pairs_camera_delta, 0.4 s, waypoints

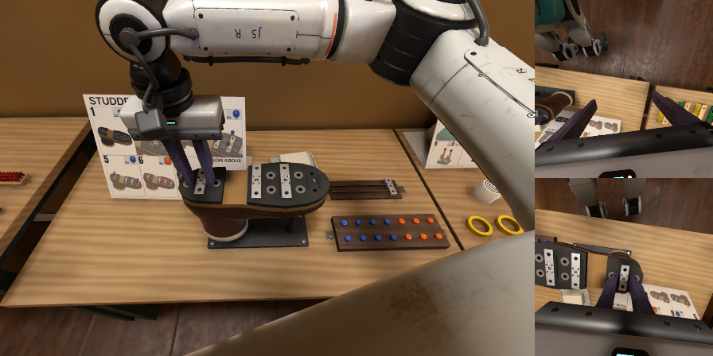R -131 0 432, 0 62 79, -100 1 -1, 28. L -453 64 225, 0 62 79, -95 24 -19, 128. Base. Head -18 52. Camera 1305, 0 -62 -79

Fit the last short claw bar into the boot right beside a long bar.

R: position x=+45 y=-23 z=-9 rotation rx=+0.0 ry=+0.0 rz=+0.1 | L: position x=+1 y=-1 z=+1 | base forward=+0 left=+0 turn_left=-0.1 | head pan=+0.1 tilt=+0.0
